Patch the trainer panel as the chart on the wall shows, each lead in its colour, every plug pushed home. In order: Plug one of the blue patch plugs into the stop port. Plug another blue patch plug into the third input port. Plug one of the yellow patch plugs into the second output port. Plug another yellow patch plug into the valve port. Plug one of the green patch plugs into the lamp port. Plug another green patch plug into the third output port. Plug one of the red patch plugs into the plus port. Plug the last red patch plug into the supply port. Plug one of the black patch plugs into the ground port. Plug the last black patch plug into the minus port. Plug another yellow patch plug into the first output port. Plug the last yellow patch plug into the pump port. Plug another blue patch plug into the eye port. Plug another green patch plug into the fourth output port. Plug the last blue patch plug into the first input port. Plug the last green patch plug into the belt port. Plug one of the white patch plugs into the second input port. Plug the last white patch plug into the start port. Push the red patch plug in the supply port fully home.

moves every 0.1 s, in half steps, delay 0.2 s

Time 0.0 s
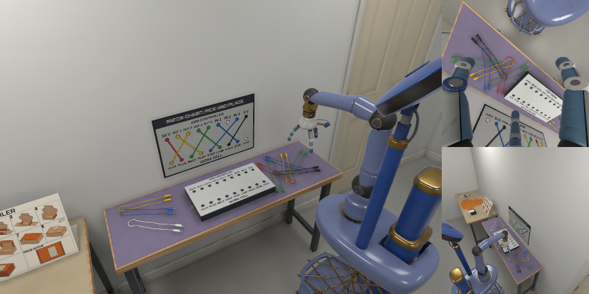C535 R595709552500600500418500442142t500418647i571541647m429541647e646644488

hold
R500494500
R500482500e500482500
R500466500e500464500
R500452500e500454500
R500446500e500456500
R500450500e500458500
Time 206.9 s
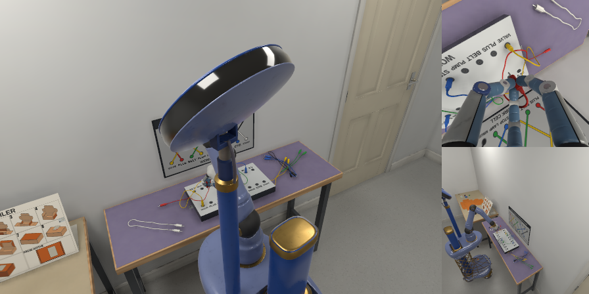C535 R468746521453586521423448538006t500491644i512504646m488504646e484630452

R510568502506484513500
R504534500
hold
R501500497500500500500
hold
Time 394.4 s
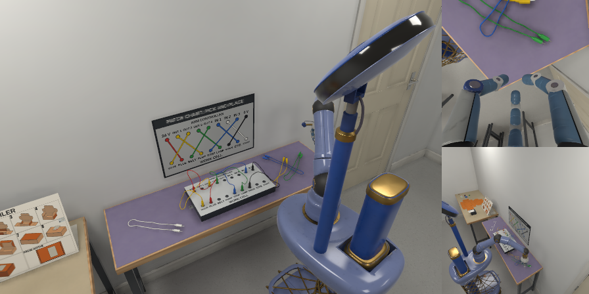C535 R632746607500600500557500582028t500478647i519511646m482511646e606654535

B496462499
B497465499
B498469500
B498473500
B498477500
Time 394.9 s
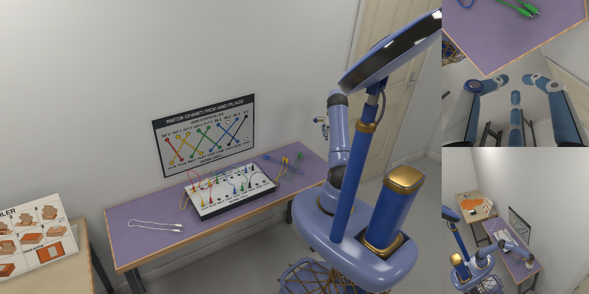C535 R651746617500600500558500582028t500478647i519511646m482511646e625654545

B498481500
B498485500
B499489500
B500494500
hold
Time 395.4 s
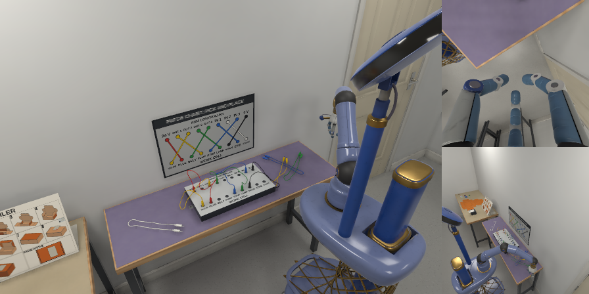C535 R661746622500600500558500582028t500478647i519511646m482511646e635654551

hold
hold
hold
R479504497502482499500
R454508494503462496500
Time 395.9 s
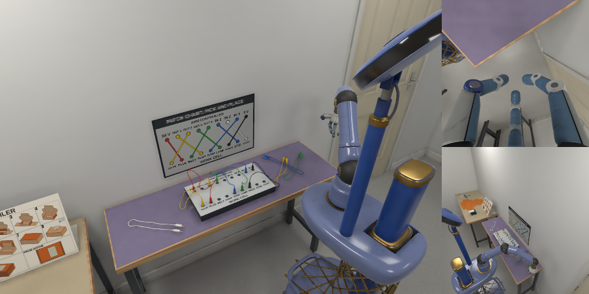C535 R662746623500600500558500582028t500478647i519511646m482511646e636654552

R439508490504448494500
R437506491504442494500
R435504490504438494500
R435504490504440494500
R432502489503440492500
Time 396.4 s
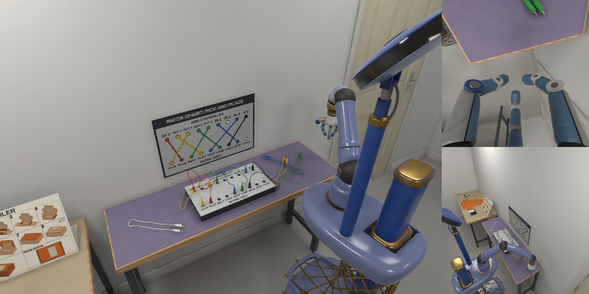C535 R651748622503600503527496596028t500478647i519511646m482511646e632649548

R433500491503442492500
R432500489502440490500
R432498489502440490500
R432498489499440489500
R434498488499440489500
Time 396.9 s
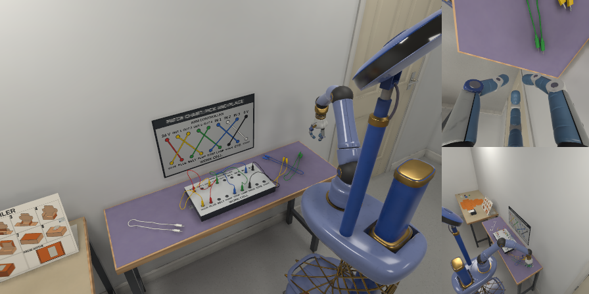C535 R634748619507599509472493596028t500478647i519511646m482511646e626644543

R433500491499442489500
R435500490500442487500
R435498490500442487500
R439500490498444487500
R442502491497444486500
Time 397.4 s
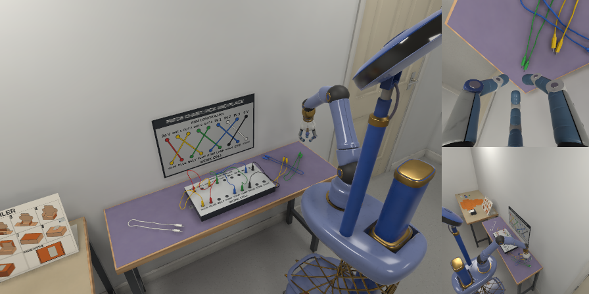C535 R616748616511598514426499567028t500478647i519511646m482511646e620642540

R442504491497444486500
R442504491496444484500
R444506490496444484500
R445508492496442484500
R447512493496442482500
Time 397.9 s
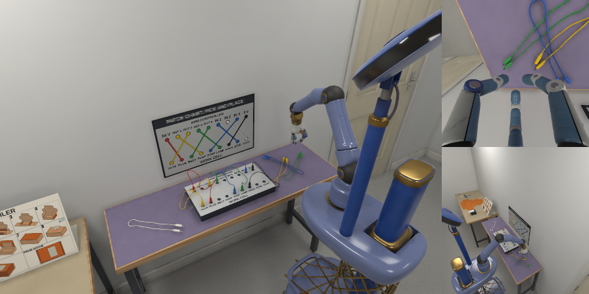C535 R602748614515597519404509526028t500478647i519511646m482511646e614642539

R450516494496442482500
R454522494495444480500
R458528496493444481500
R463536498493444481500
R469552500495444480500
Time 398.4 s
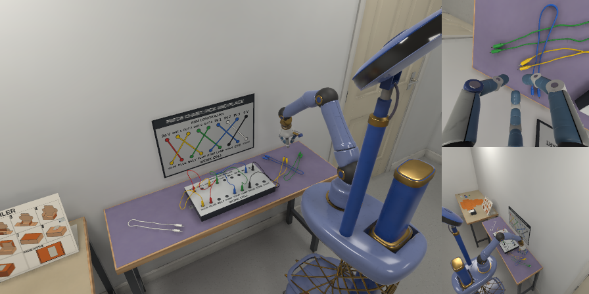C535 R587752612519595524409527469028t500478647i519511646m482511646e607644540

R475568499495446480500
R483578502495460485500
R493578504496476491500
R499562503
R501542502
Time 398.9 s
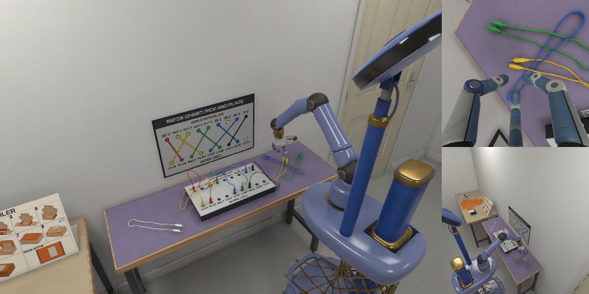C535 R580767612523593529439537430028t500478647i519511646m482511646e600653546

R501522502503500501500
hold
hold
hold
hold
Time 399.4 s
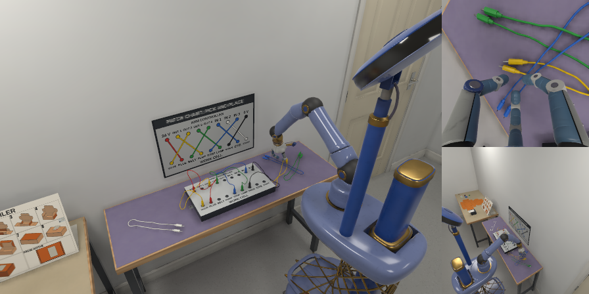C535 R580777613523593529443537427028t500478647i519511646m482511646e597659550

hold
hold
R503500501
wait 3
R505504502506494495500t500505500i496498500m503498500
R509510504515488490500
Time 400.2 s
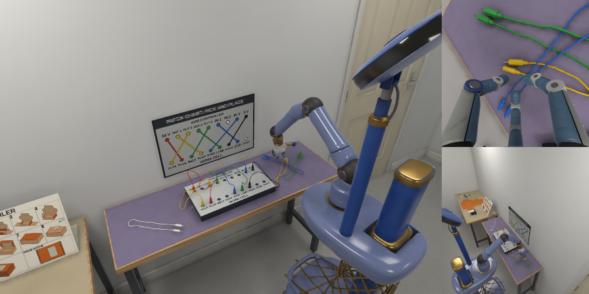C535 R580777613523593529443537427028t500478647i519511646m482511646e597659550

R511512504519484488500t500505500i496498500
R511512504521484487500t500501500i499499500m500499500
R511512504520484486500t500504498i495497498m505497498
R508512503518486487500t500501500i499499500m501499500
R505516502512492492500t500503499i497498499m503499499
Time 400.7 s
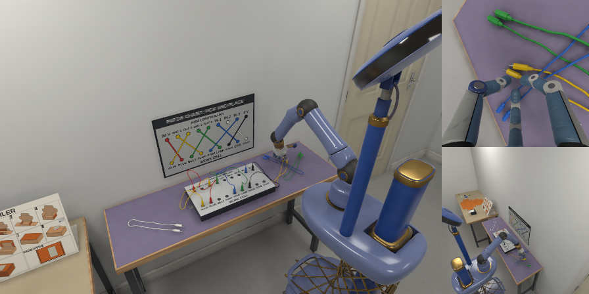C535 R582780614526587543453550427019t500484647i515509646m484509646e589660545

R503522501t500506498i493496497m507496497
R502522499t500499501i501500501m500500501
R500518500
hold
R500502500
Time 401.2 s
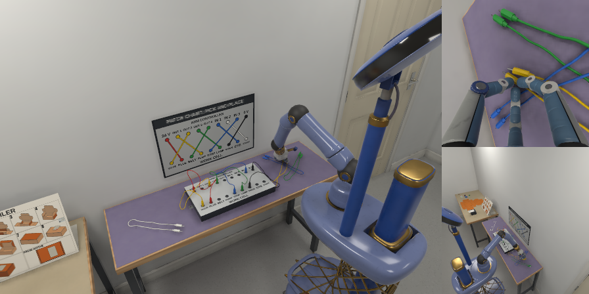C535 R584784615528581551461559429007t500489645i510506644m490506644e579665542

Rt500499500
hold
hold
R501500502t500505500i496498500m504498500
R501502502
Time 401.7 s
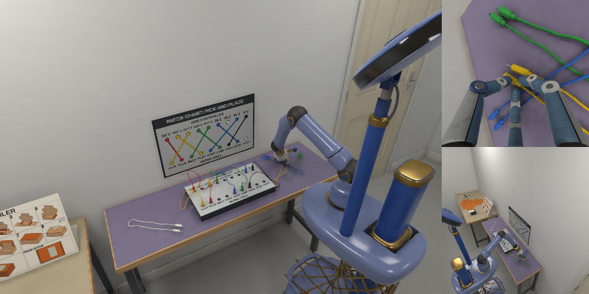C535 R583785615528581551461559429016t500484647i514508647m487508646e579666542

R501502502t500505500i495498500m504498500
R501502502t500503499i496498499m503498499
Rt500505497i494496496m506496496
R501500502i494497496
R498496505t500505498i494497497m506496497
